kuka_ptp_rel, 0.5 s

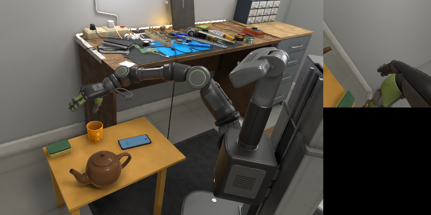R joints 141 20 10 67 40 -36 -90, 672 -129 243, 45 13 -88, 59 70 41, 83, tips 16 -2 113, 26 100 110, 7 102 114, -12 46 64, -26 44 58. Torso joints 277. Camera 249 676 824, 11 -84 -53, -98 -18 8

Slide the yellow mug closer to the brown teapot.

PTP_REL {A1 -3.31, A2 -7.01, A3 -13.06, A4 -3.88, A5 -6.59, A6 -5.80, A7 4.32}
